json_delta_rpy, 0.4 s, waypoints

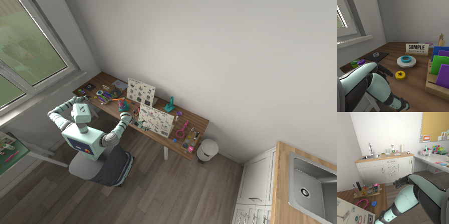R 330 -474 353, 55 -51 -66, -69 -72 -1, 81, tips 13 -10 103, 18 89 104, 3 90 105. L 599 515 61, 37 -44 -82, -77 -64 0, 47, tips 13 1 105, 13 -79 105, 6 -37 63. Base. Camera -153 -830 1370, 55 17 -82, 31 -95 2

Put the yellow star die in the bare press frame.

{"right": {"position": {"x": 0.4, "y": 0.1, "z": -0.2}, "rotation": {"roll": 0.1, "pitch": 0.0, "yaw": 0.0}}, "left": {"position": {"x": 48.2, "y": 30.1, "z": 1.8}, "rotation": {"roll": -0.2, "pitch": -0.2, "yaw": 19.6}, "thumb": {"thumb_x": 0.0, "thumb_y": -0.6, "thumb_z": 0.0}, "index": {"index_x": 0.1, "index_y": 0.3, "index_z": 0.0}, "middle": {"middle_x": 0.0, "middle_y": 0.0, "middle_z": 0.1}}}
